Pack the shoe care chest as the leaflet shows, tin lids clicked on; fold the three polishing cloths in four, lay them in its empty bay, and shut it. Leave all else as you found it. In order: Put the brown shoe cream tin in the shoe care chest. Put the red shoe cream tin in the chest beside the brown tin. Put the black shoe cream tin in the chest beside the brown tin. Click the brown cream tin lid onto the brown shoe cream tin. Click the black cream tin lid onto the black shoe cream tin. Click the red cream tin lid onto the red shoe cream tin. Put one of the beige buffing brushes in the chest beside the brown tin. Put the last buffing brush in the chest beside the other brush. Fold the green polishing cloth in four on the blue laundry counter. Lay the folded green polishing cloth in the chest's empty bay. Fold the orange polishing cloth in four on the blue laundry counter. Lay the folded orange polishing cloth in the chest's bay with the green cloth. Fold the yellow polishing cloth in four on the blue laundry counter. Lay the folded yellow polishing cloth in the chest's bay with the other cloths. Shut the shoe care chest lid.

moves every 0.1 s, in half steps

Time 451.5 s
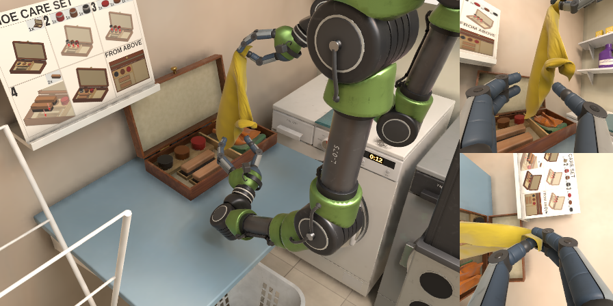C537 R508621528405522522482403516000t500497643i512501647m488501646e608656489 L502680504479454586597500524050t500534645i512468646m488467647e546656401

hold
hold
hold
hold
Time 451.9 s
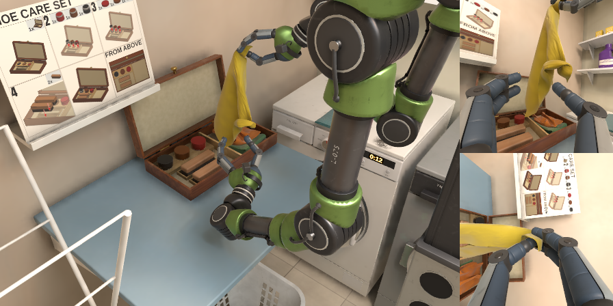C537 R508621528405522522482403516000t500497643i512501647m488501646e608656489 L502680504479454586597500524050t500534645i512468646m488467647e546656401

hold
hold
hold
hold
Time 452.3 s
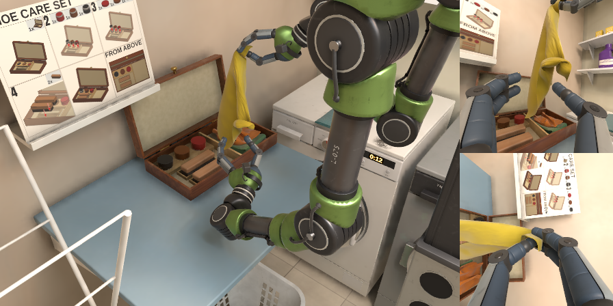C537 R508621528405522522482403516000t500497643i512501647m488501646e608656489 L502680504479454586597500524050t500534645i512468646m488467647e546656401

hold
hold
hold
hold
